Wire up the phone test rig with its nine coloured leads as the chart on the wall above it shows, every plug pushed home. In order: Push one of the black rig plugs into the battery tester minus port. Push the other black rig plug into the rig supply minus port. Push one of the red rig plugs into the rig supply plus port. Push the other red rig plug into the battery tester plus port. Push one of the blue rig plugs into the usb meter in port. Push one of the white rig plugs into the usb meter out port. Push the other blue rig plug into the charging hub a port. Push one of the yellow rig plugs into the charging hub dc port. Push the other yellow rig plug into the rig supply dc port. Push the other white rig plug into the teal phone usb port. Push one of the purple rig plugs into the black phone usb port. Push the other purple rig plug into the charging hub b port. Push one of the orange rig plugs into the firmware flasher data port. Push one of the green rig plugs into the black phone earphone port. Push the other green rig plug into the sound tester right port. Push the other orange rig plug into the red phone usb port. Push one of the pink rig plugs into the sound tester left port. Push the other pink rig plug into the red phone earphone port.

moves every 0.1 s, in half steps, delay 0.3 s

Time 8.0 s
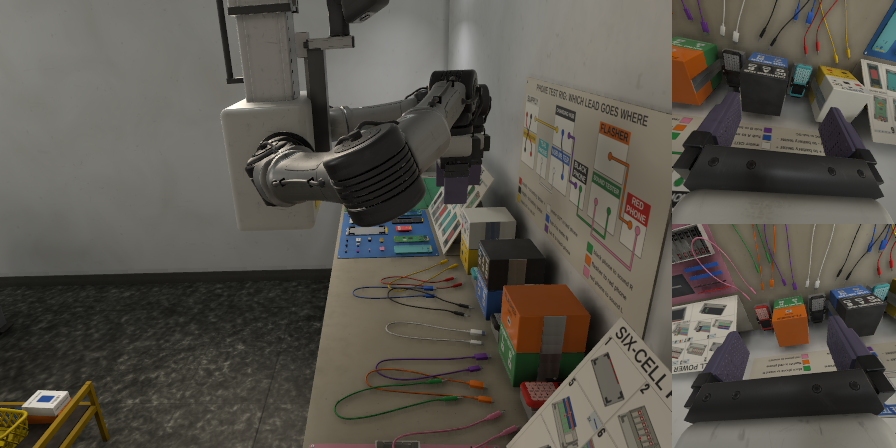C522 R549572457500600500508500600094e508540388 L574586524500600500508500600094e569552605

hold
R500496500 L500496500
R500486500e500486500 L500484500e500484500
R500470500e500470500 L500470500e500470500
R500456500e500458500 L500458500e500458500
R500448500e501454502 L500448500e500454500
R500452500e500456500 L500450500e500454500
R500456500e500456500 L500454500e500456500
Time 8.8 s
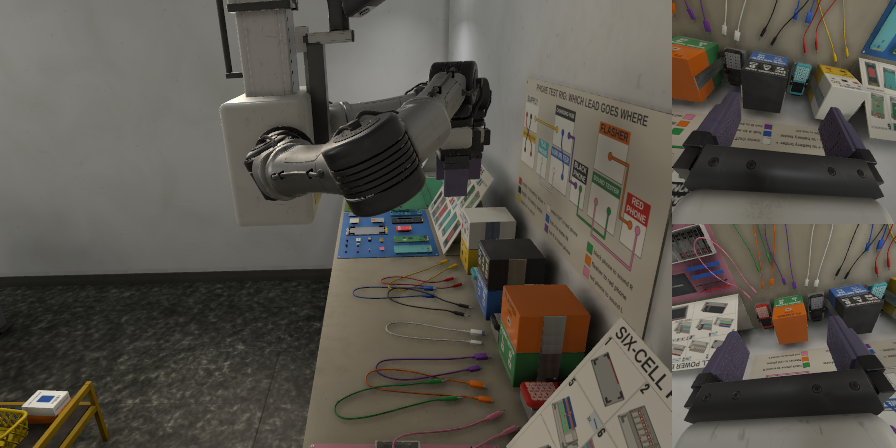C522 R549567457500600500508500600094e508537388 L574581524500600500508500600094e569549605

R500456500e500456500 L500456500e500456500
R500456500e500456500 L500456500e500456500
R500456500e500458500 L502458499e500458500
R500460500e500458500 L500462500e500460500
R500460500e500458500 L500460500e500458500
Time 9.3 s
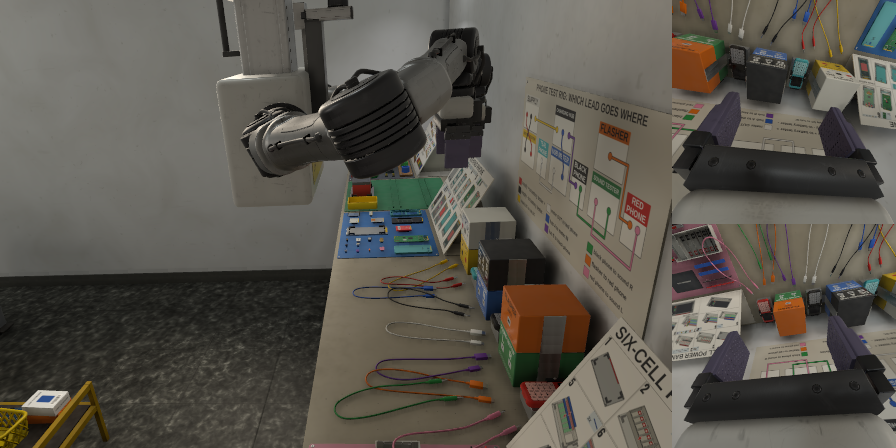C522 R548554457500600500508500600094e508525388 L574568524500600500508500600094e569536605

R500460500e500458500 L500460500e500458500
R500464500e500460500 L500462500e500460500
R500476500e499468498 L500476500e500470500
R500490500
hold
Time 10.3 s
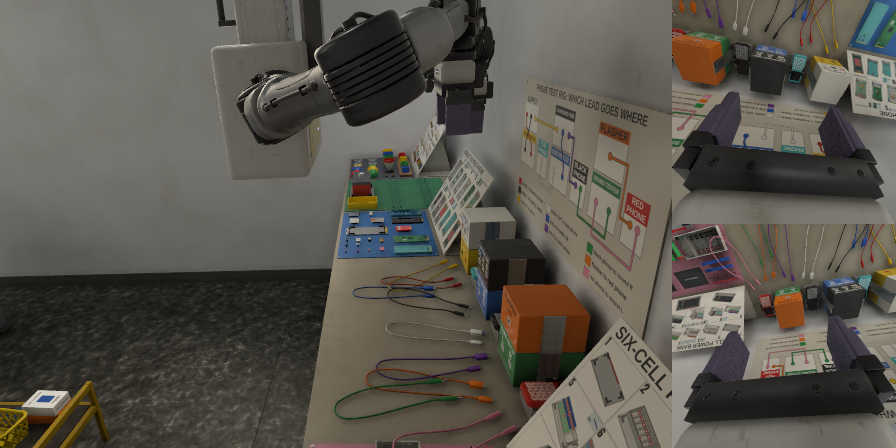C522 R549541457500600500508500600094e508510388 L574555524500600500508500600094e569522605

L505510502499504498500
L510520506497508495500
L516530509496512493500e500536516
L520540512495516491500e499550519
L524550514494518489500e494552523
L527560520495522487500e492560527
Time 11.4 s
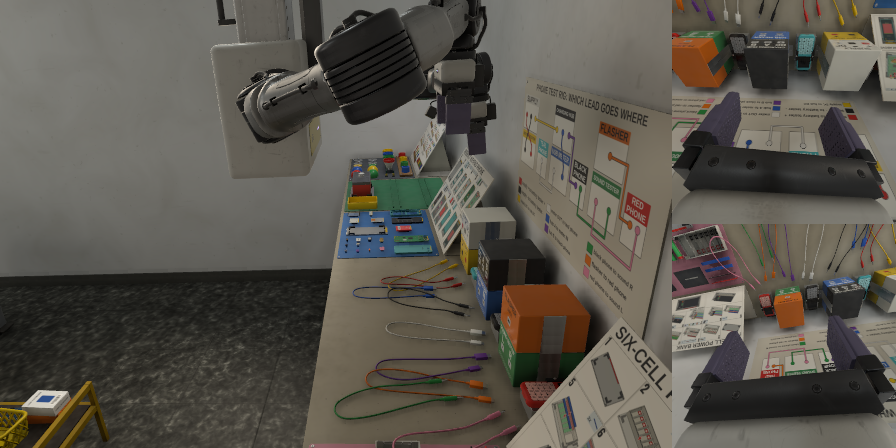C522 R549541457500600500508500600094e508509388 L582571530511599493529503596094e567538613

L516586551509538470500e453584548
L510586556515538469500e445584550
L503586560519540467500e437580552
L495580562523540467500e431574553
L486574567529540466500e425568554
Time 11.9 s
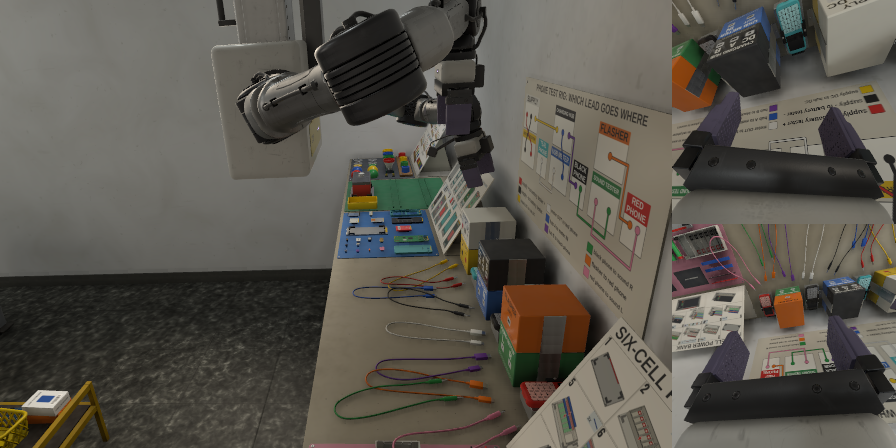C522 R549541457500600500508500600094e508510388 L589594541532594490557489581094e558560625

L480566568534542466500e419560553
L472558567538542468500e417550552
L467548565540540469500e416540550
L462540564543540470500e416532547
L458532561547540473500e418524546
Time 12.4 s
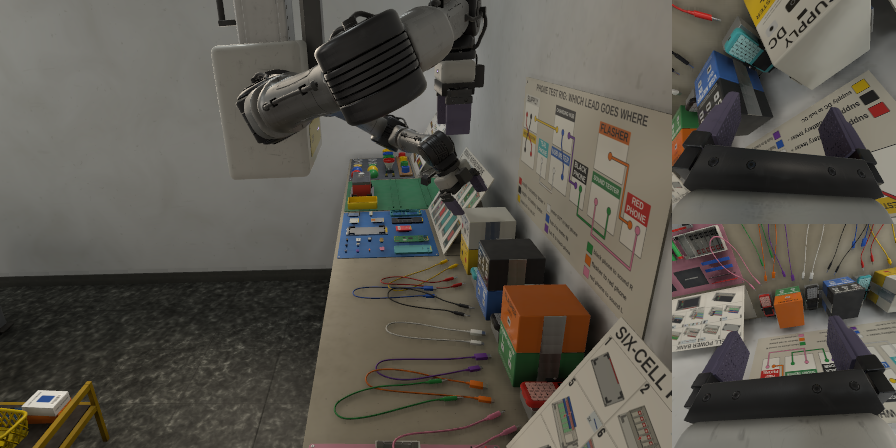C522 R549541457500600500508500600094e508510388 L587614557556583495574454549094e539579639

L455522556548538474500e423516542
L454512550548536474500e425510538
L453506543546532475500e432504534
L455502538543530479500e437498531
L458498532541528483500e444494528
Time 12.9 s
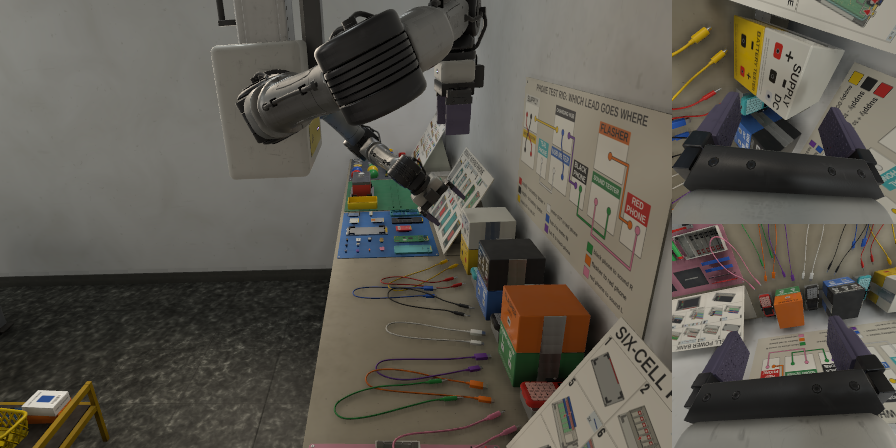C522 R549541457500600500508500600094e508510388 L576624574574567501567426496094e517586651

L461496525537524485500e452492524
L465494519533522485500e461492521
L472492515527518488500e467492518
L477492512522514490500e474492514
L484494509517510493500e481492510
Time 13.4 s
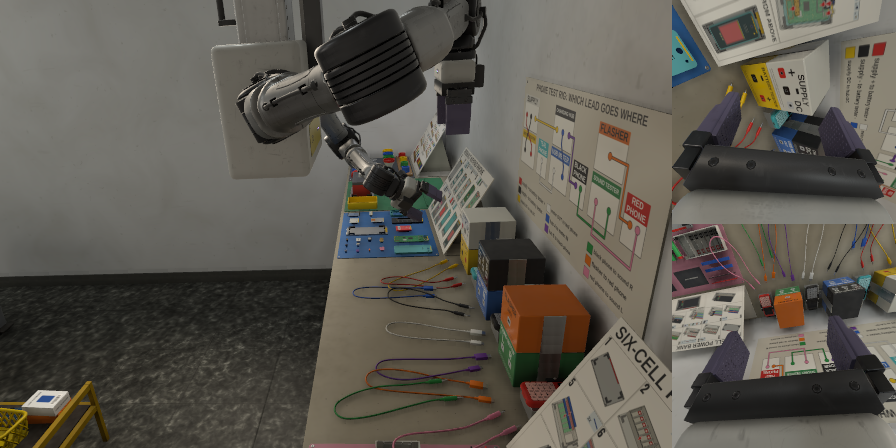C522 R549541457500600500508500600094e508510388 L564624583586552502546426450094e501585659

L488498504512508496500
L495498503
L498500501
hold
hold
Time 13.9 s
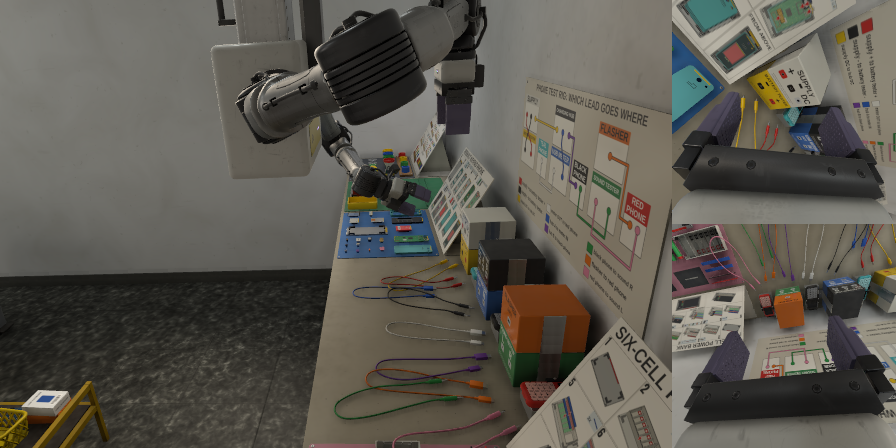C522 R549541457500600500508500600094e508510388 L558623586590544500532435432094e495583663

hold
R502502499
R504504500501498497500
R509508500501494497500
R512514501500492496500
R516518500500492496500e505516497
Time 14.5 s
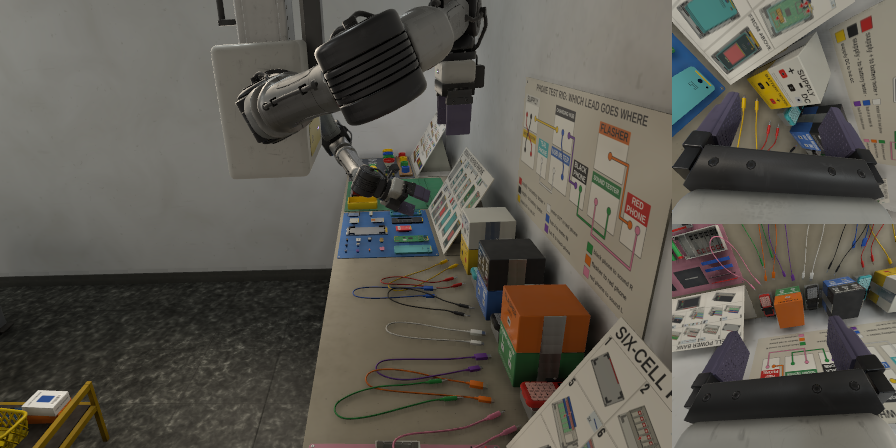C522 R549542457500600500508500600094e508510388 L558623586590544500532435431094e495583663

R518520499501490493500e506522499
R521524498501488493500e505526497
R524528498500486491500e504526495
R527532499501484490500e505530497
R529534498501482488500e506534499
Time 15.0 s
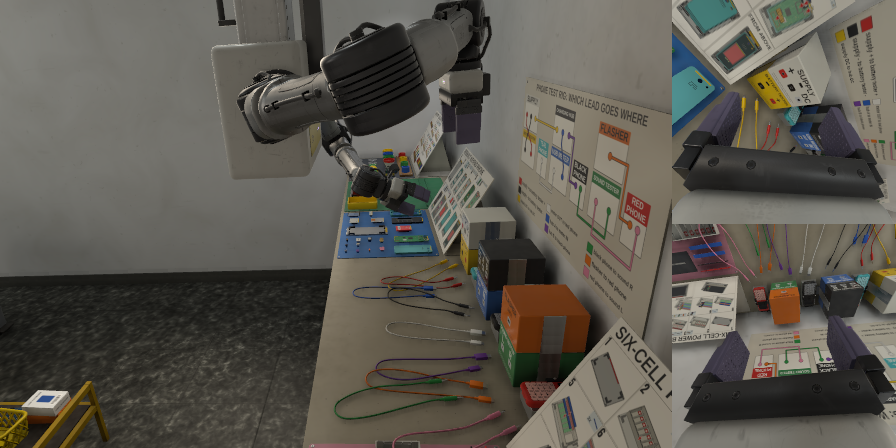C522 R553546457505600501500499600094e509513388 L558623586590545500532435431094e495583663

R530538497498480488500e505536497
R530540497499478485500e502534499
R532544496499476485500e502540499
R531546495496476484500e499544498 Le499498498
R533548494493476483500e496544497 Le500498500
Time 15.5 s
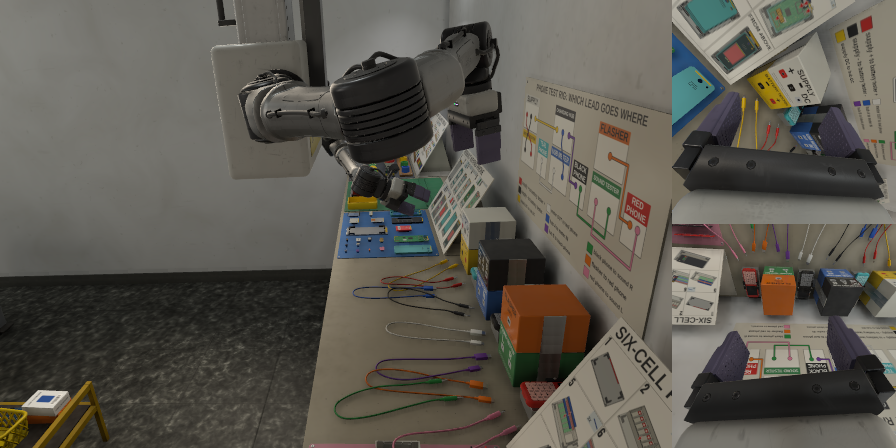C522 R560555457515599502483500599094e511521387 L558623586590545500532435431094e495583663

R532552492492474481500e495546498
R529552491492472481500e488548495
R528554489490472481500e486550496
R526556486487472480500e487550500
R524556485485470481500e480552497
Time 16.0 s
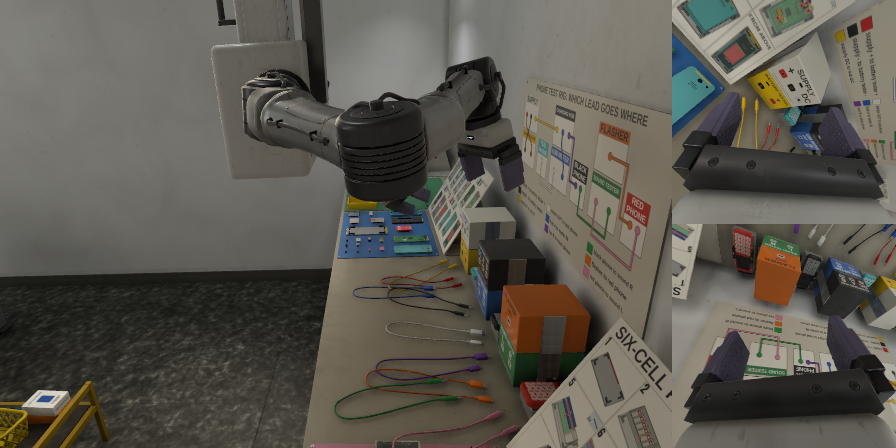C522 R569568455529596503461509592094e510532387 L558623586590545500532435431094e495583663

R520556482482470480500e476550497
R517558482481470481500e474550498
R513556482476468481500e472548499
R509556479473468480500e468548499
R504554478472468481500e463546499
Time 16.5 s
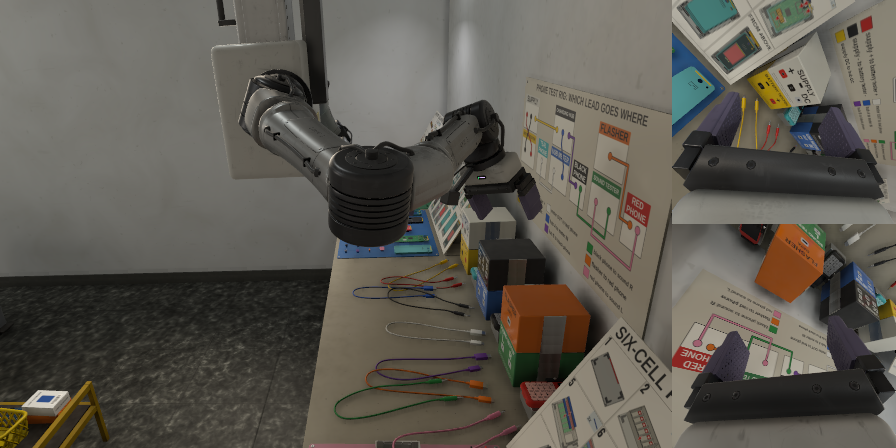C522 R575583451545589500441529576094e506546386 L558623586590545500532435431094e495583663

R501554477470468482500e462544500
R497550477466468484500e462538500
R491550475465468485500e457536500
R487548475463468486500e454534500
R482546475461468487500e453530501
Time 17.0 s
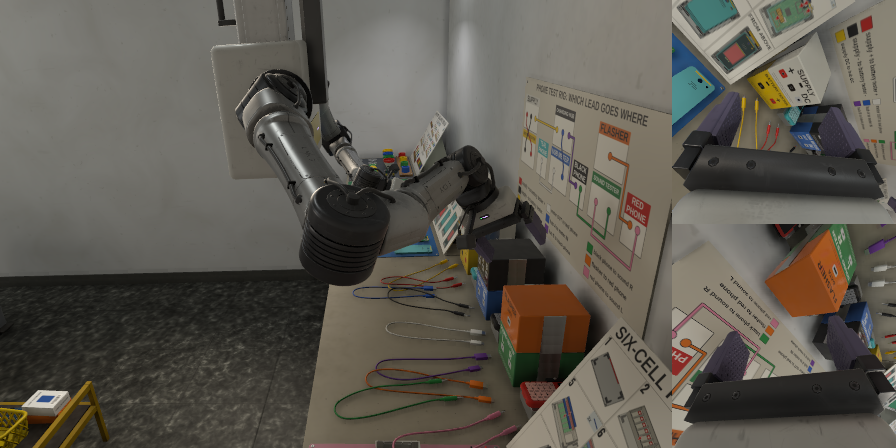C522 R577598446560580495430555545094e497558386 L558623586590545500532435431094e495583663

R479542477459468488500e453526501
R477538478458468489500e453522501
R473536480456468490500e453520501
R470534482457468491500e451516501
R466532484456470494500e453512501
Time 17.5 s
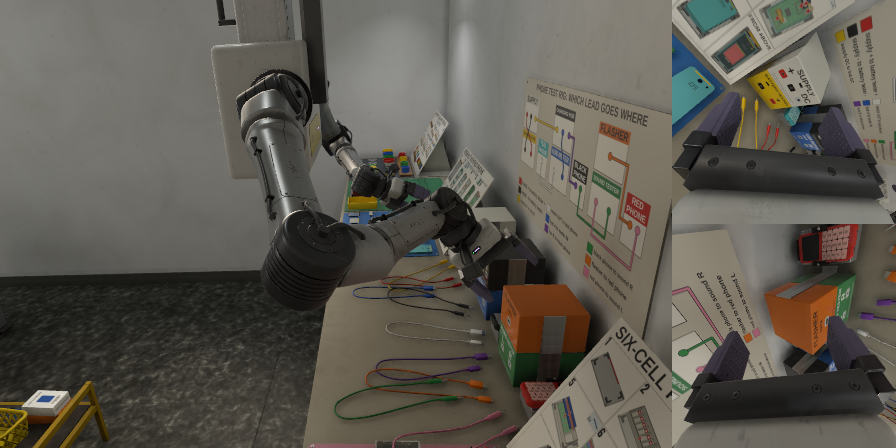C522 R573610439572569488431572500094e485567386 L558623586590545500532435431094e495583663

R466528484456470494500e454510502
R466526487456470494500e455506501
R463524490457470496500e458504502
R464522492458472498500e460502501
R464518492461472499500e461500503
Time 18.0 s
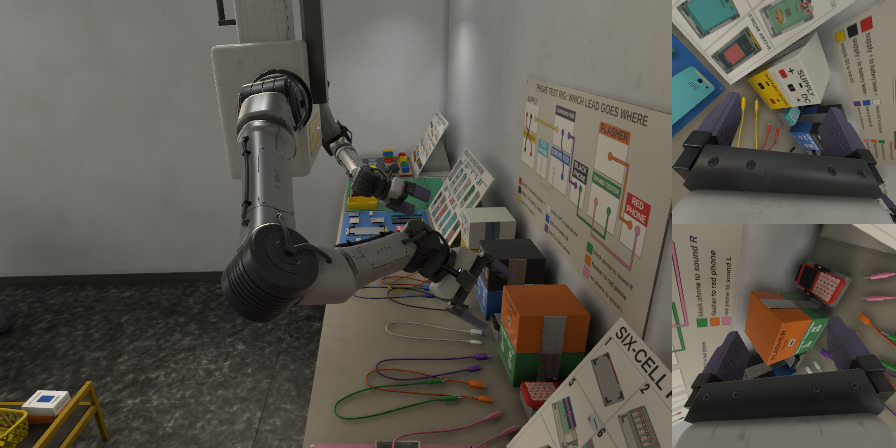C522 R564618435580558484443566452094e473570386 L558623586590545500532435431094e495583663

R465516494461474499500e462496500
R464516497462474498500e466496500
R466514500465476498500e468494499
R468514499468478499500e473494501
R470510500470478500500e473492501
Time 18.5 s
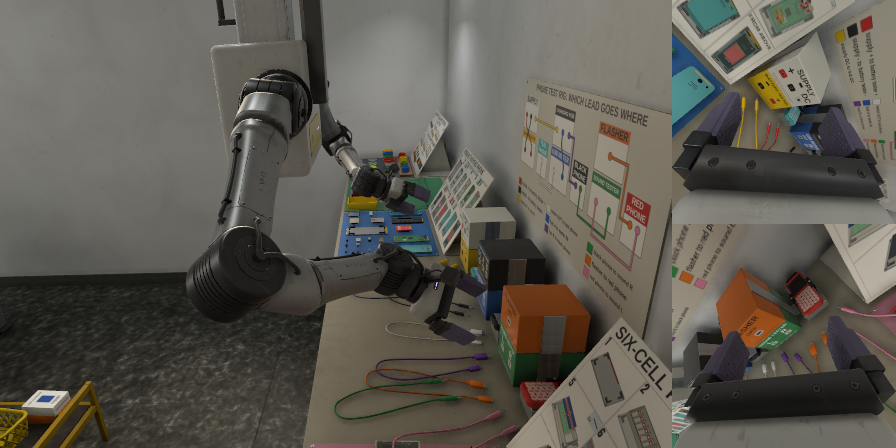C522 R555623433586550486462542418094e462570386 L558623586590545500532435431094e495583663

R473510501472480499500e476494502
R474508503475482500500e480494501
R476508502478486501500e482494501
R480506501482488501500e486494499
R483504502486488499500e488494499
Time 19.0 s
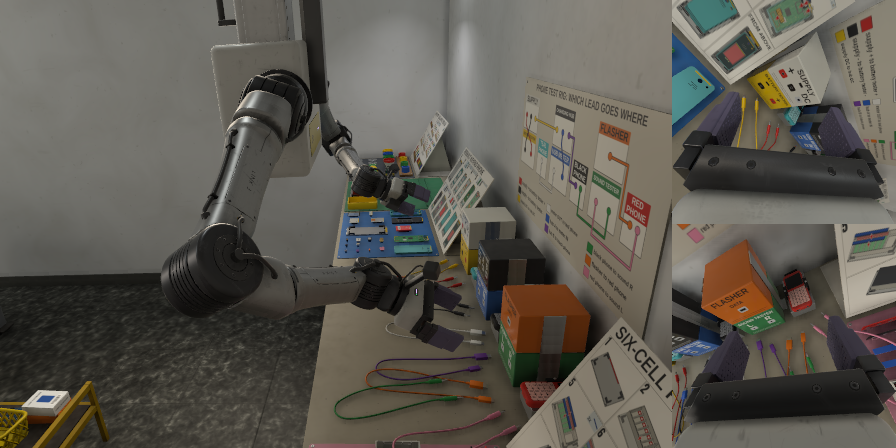C522 R547626433589545490481517403094e454568386 L558623586590545500532435431094e495583663

R488504502488490499500e491496500
R489504501491494500500e492498502
R494502501494496501500
hold
hold
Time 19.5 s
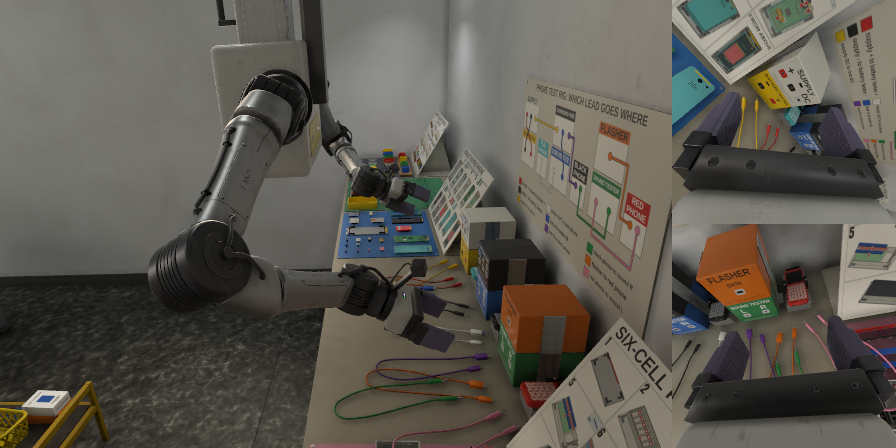C522 R542628433589544493491502400094e451567386 L558623586590545500532435431094e495583663

hold
B500499500
B500491500
B500476501
R501498493499500498500 B500460501
B500451501
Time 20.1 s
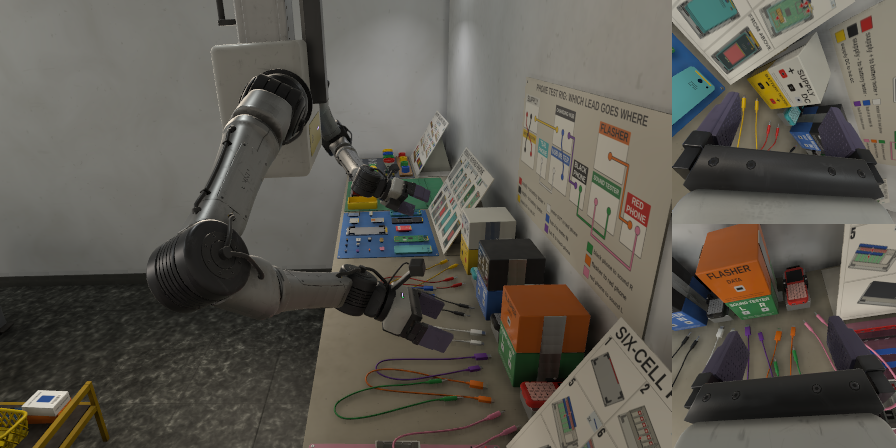C522 R541628433589544493492500400094e450566386 L558623586590545500532435431094e495583663

B500450501
B499457501
B499471501
hold
hold
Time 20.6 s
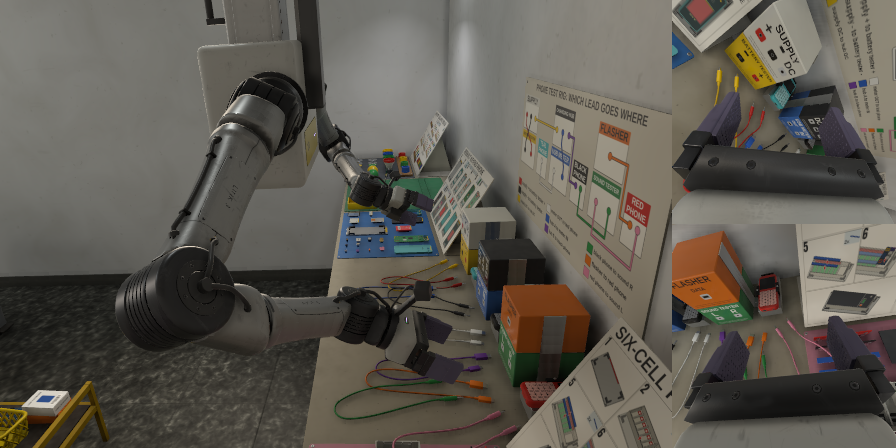C522 R540628411590543493493500400094e449567366 L556623564590545500532435432094e493583643

hold
hold
hold
hold
hold
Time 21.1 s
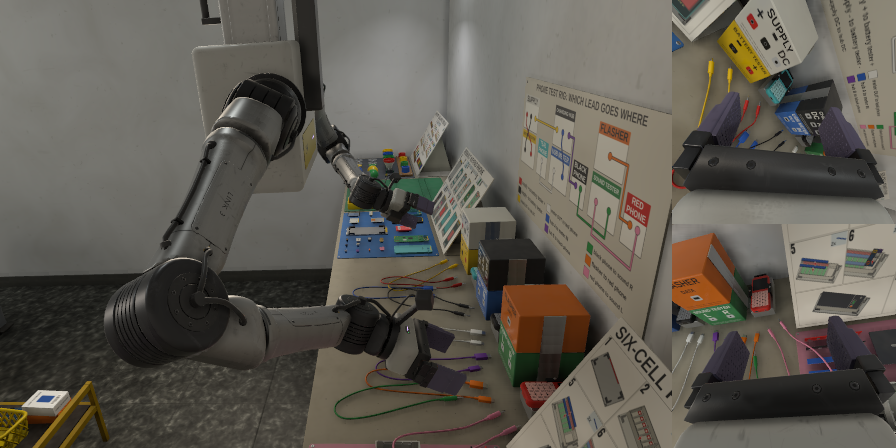C522 R540628407590544494493500400094e449567359 L556623560590545500532435431094e492583636

hold
hold
L499502514506504499500
L499504532515506499500
L497508549526510498500
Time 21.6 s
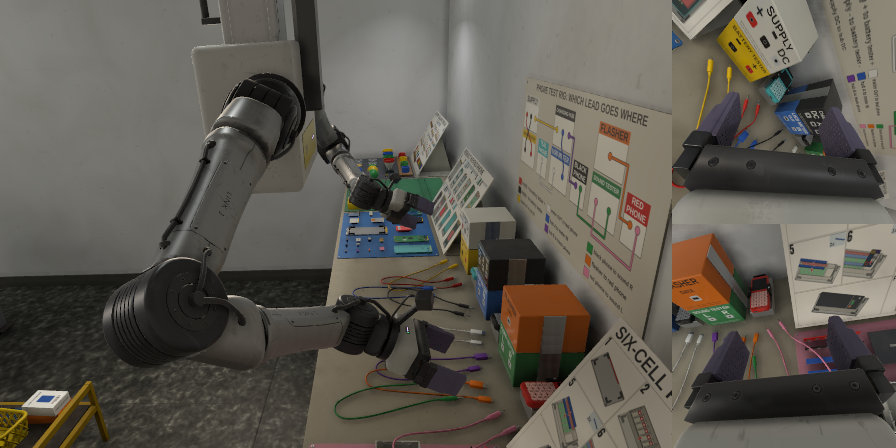C522 R540628407590544494493500400094e449567359 L556623560590545500532435431094e492583636

L496508556532514497500
L495508559533518498500
L495508559533518498500
L496508556533518498500
L496508552533518498500
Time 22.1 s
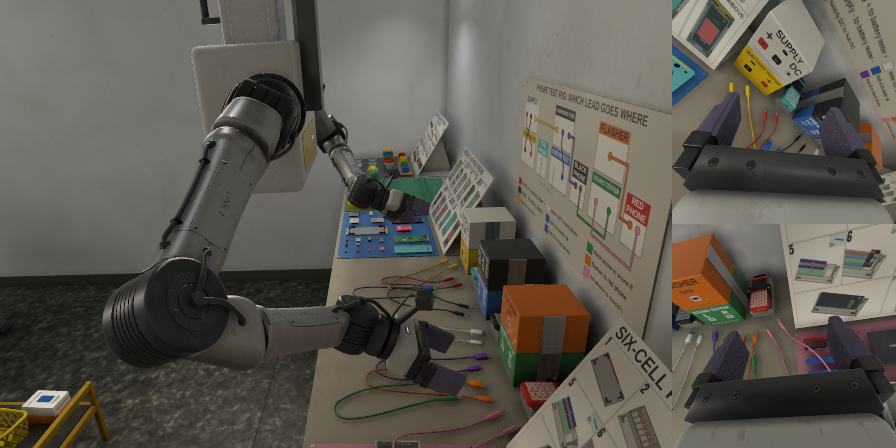C522 R540628407590544494493500400094e449567359 L555624570590543501524449417094e490575641

L497508549534518500500
L497510549534520500500
L498508547531520499500
L497508545530520500500
L496506536525518500500
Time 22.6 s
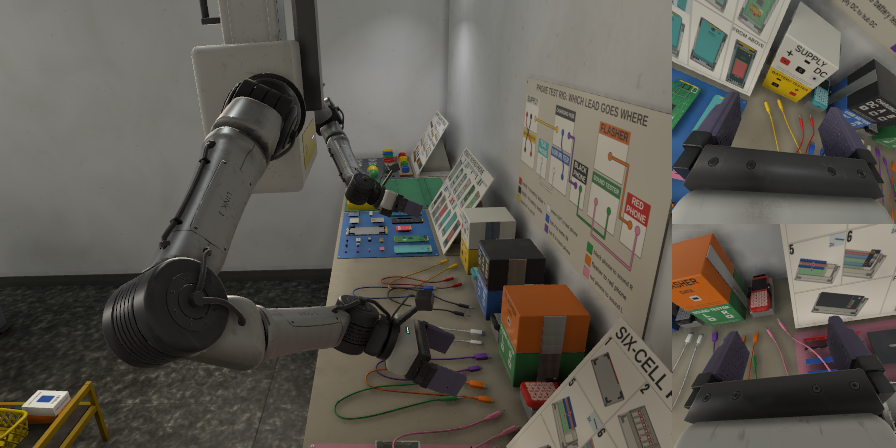C522 R540628407590544494493500400094e449567359 L554626584591542498508478403094e488562648

L498504526519512501500
L498502513510506502500
hold
L500500500
hold
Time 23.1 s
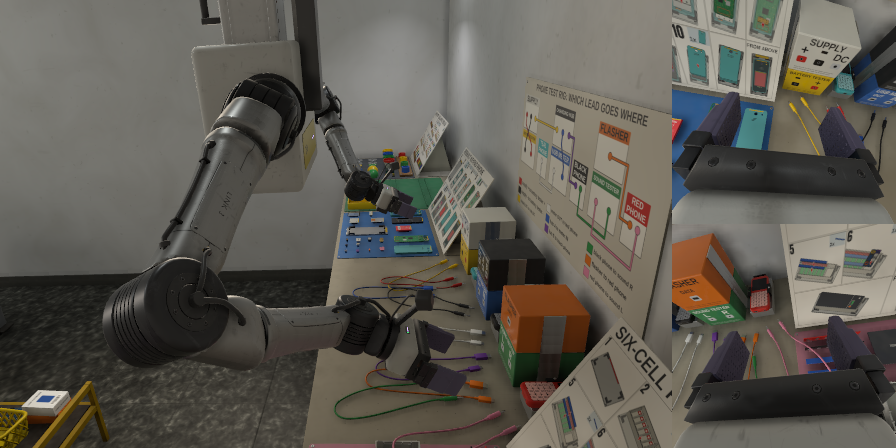C522 R540628407590544494493500400094e449567359 L553628594590544494493500400094e486552651

L503500496500500500460
L506506477500504500460
L510514454500508500460
L513522427499512498500
L516528407500514500464
L518532398500516500500
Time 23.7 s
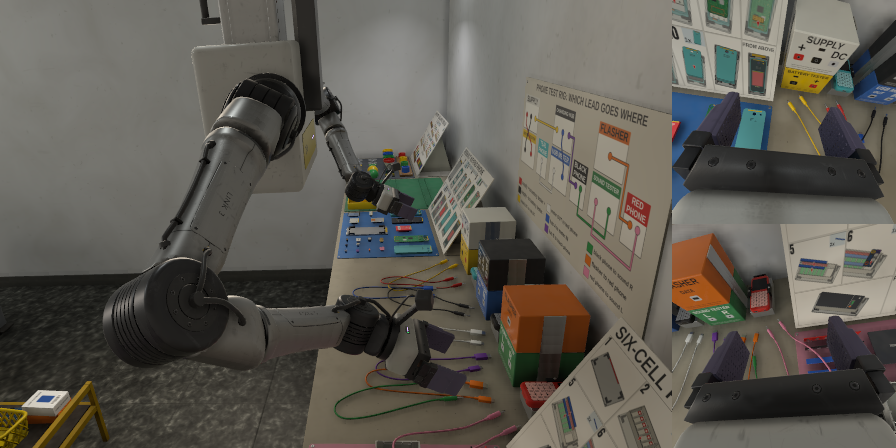C522 R540628407590544494493500400094e449567359 L554629591589544492491501400091e487553651

L519532395500518500500e532576458
L520532397498518501500
L521530398498518501500
L518532398500518500500
L517532396500518500500
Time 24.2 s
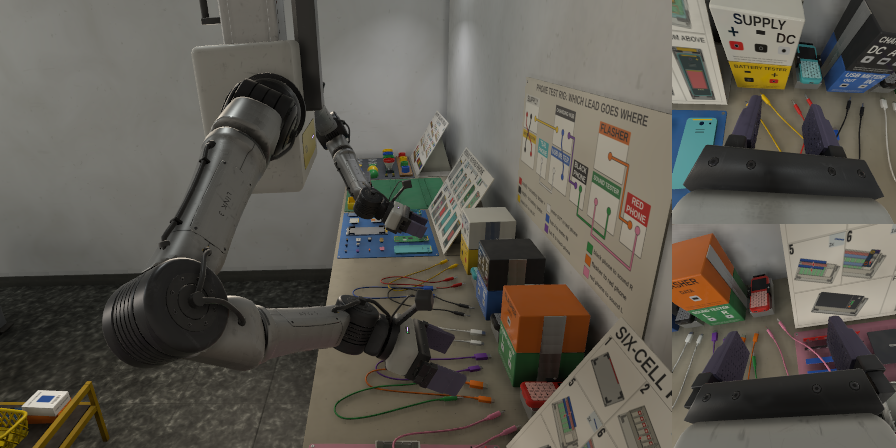C522 R540628407590544493493500400094e449567359 L558637566588544480477500403050e492573642

L518530398500516500500
L518530398500516500500
L516530398501518502500
L518532398501518502500e543540432
L519530399500518500500e544536429
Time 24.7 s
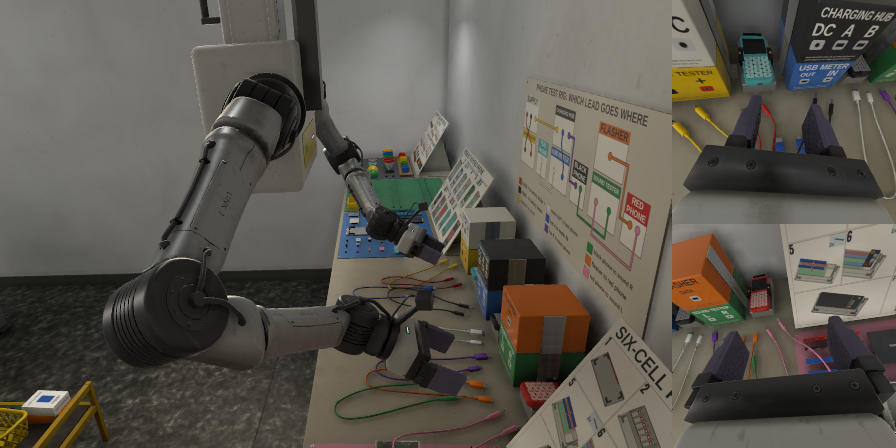C522 R540628407590544493493500400094e449567359 L564645539584543466463500407050e501590627

L516528403500516500500
L511524424500512500500
L508516446500510500500
L505508475
L502502492
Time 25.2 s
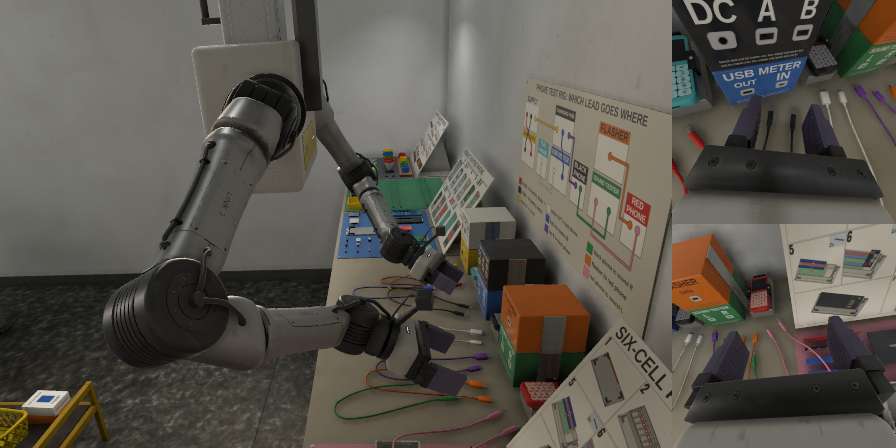C522 R540628407590544493493500400094e449567359 L569653512577544454449500414050e512602608

hold
hold
L498514501498500501469
L497530499498498501500
L495538498
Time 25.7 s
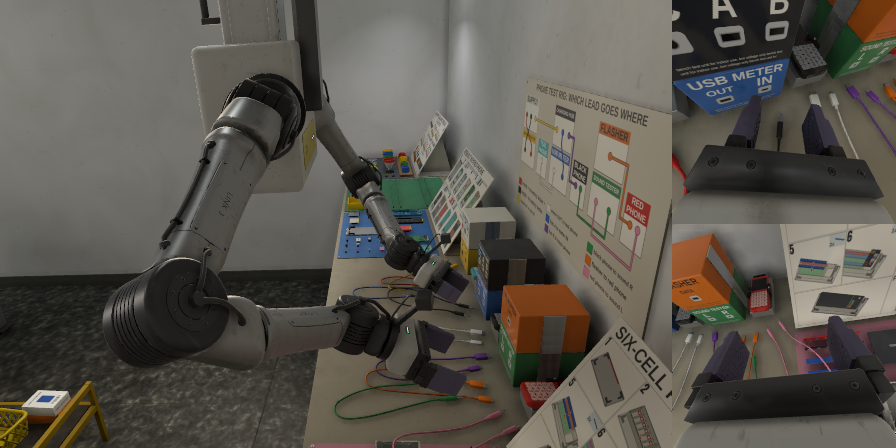C522 R540628407590544494493500400094e449567359 L570655507576544451446501416050e514604602

L496536497500498500500
L497532499
L498526501
L498522501
L500518500
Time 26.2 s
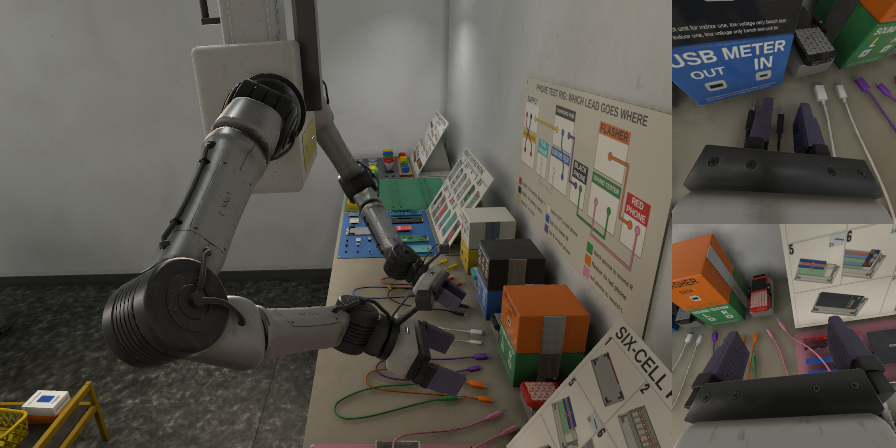C522 R540628407590544494493500400094e449567359 L569663507576544452447500415022e511607599

L500510500
hold
L500502500501500502481
hold
hold
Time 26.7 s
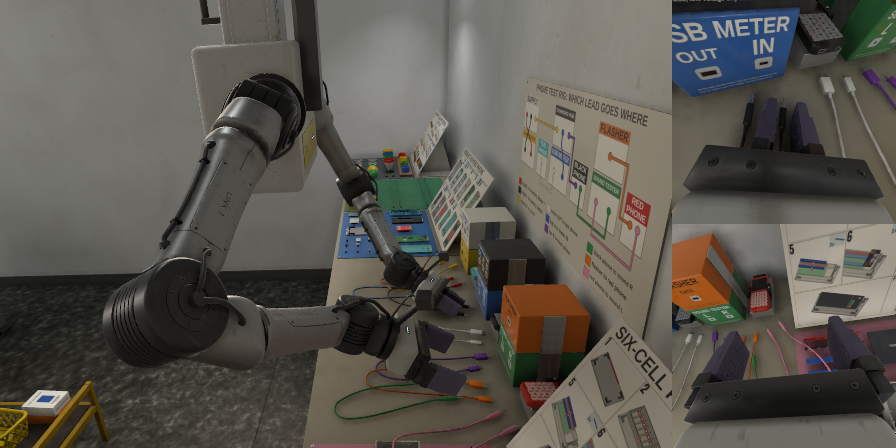C522 R540628407590544494493500400094e449567359 L569667507576544452447500415019e510609597

L498502496498500501500
hold
hold
hold
hold
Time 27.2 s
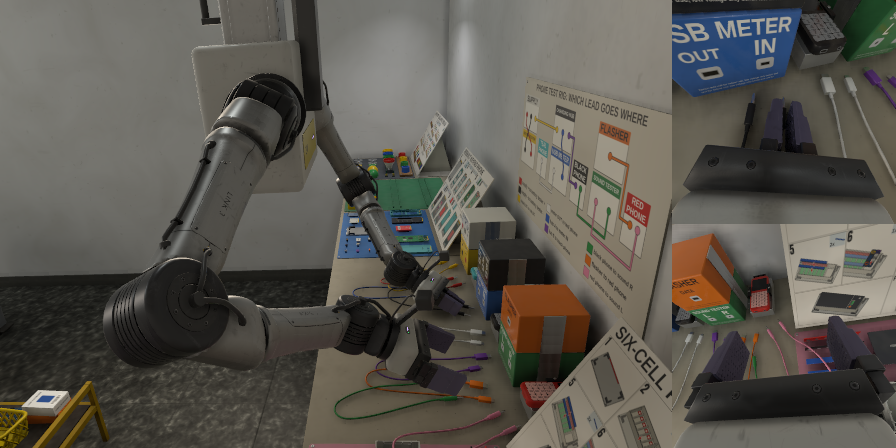C522 R540628407590544494493500400094e449567359 L569667507576544452447500415008e510609597

L495484503
L492468515500498500500
L502468551500490500500
L510482583500484500500
L513492602500482500500
L512494604500480500500e479470559
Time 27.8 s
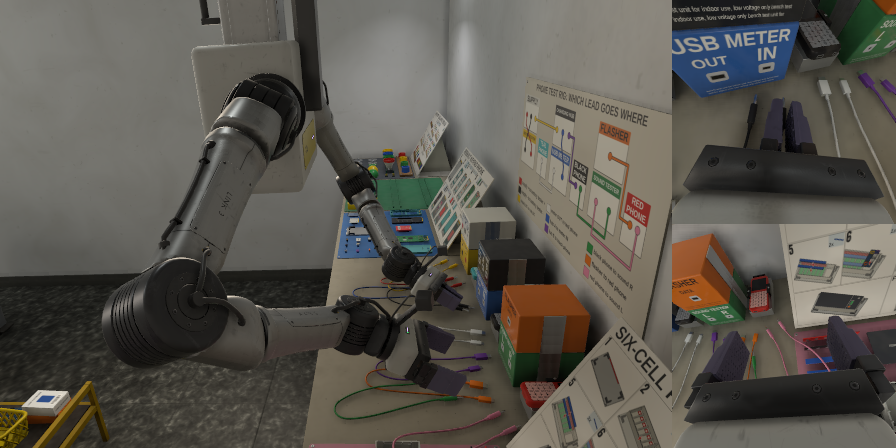C522 R540628406590544494493500400094e449567359 L568663509577544453448499414008e510607600

L512494603499480498500e479470554
L514494603501480497500
L512496603500482500500
L512494604500482500500
L512494604500480500500
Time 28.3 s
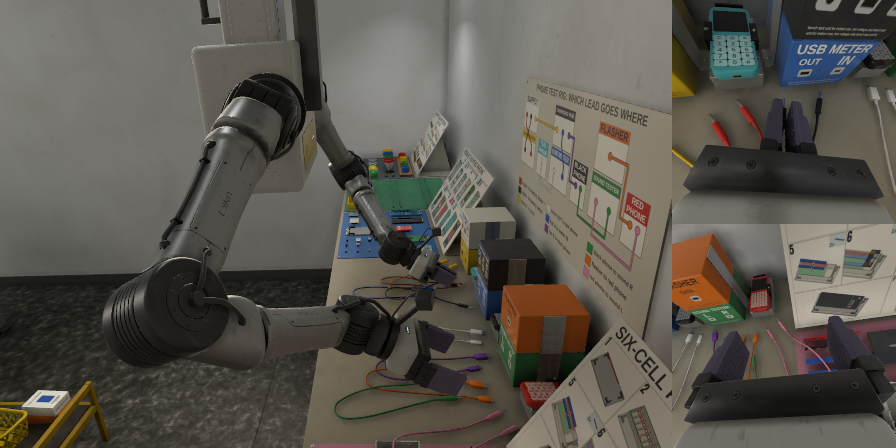C522 R540628407590544494493500400094e449567359 L571660536584544467464499407008e504600615

L512494603500480500500
L512494603500480500500
L513496602500482500500
L518498590500484500500
L523500569500486500500
